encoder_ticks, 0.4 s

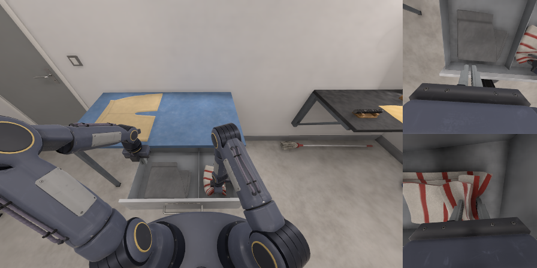R joints -22 84 -20 105 -8 -4 117, 372 -103 44, 3 0 -100, -100 0 -3, 31. L joints 23 24 14 111 -36 47 15, 411 299 336, 0 0 -100, 0 -100 0, 6. Torso joints 594. Base. Camera 52 1 961, 66 -1 -75, -1 -100 0
1793,3001,1818,3246,1954,2005,3378,31,2311,2322,2211,3316,1642,2587,2217,6,594,0,0,2048

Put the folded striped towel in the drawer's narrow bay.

1800,2993,1824,3243,1950,2030,3374,50,2311,2322,2211,3316,1642,2586,2217,8,594,0,0,2048
